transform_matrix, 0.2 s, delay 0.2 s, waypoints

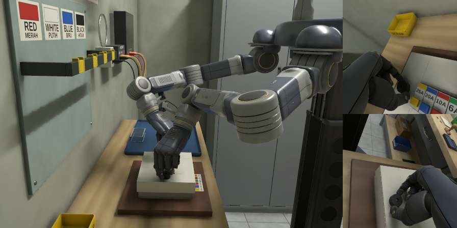R 467 48 96, 0 0 -100, -83 56 0, 12, tips 15 28 124, 15 66 125, 7 43 74, -10 40 66, -21 39 59. L 470 218 96, 0 0 -100, -63 -77 0, 12, tips 15 -28 125, 15 -66 125, 6 -43 74, -10 -41 66, -22 -39 60. Base. Camera 468 980 483, -1 -96 -26, -100 1 2
right matrix: -0.559 -0.829 0.000 0.467 -0.829 0.559 0.000 0.048 0.000 0.000 -1.000 0.096; gripper: 0.012; thumb: 0.015 0.028 0.124; index: 0.015 0.066 0.125; middle: 0.007 0.043 0.074; ring: -0.010 0.040 0.066; little: -0.021 0.039 0.059
left matrix: 0.774 -0.633 -0.004 0.470 -0.633 -0.774 0.001 0.218 -0.003 0.002 -1.000 0.096; gripper: 0.012; thumb: 0.015 -0.028 0.125; index: 0.015 -0.066 0.125; middle: 0.006 -0.043 0.074; ring: -0.010 -0.041 0.066; little: -0.022 -0.039 0.060
base: 0.000 0.000 0.000

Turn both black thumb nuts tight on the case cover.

right matrix: -0.934 -0.356 0.000 0.468 -0.356 0.934 -0.005 0.049 0.002 -0.005 -1.000 0.096; gripper: 0.000; thumb: 0.016 0.037 0.122; index: 0.016 0.057 0.123; middle: 0.007 0.043 0.071; ring: -0.010 0.040 0.063; little: -0.021 0.039 0.056
left matrix: 0.271 -0.962 -0.001 0.471 -0.962 -0.271 -0.002 0.218 0.002 0.002 -1.000 0.096; gripper: 0.000; thumb: 0.016 -0.039 0.121; index: 0.017 -0.056 0.122; middle: 0.006 -0.043 0.071; ring: -0.010 -0.041 0.063; little: -0.021 -0.039 0.057
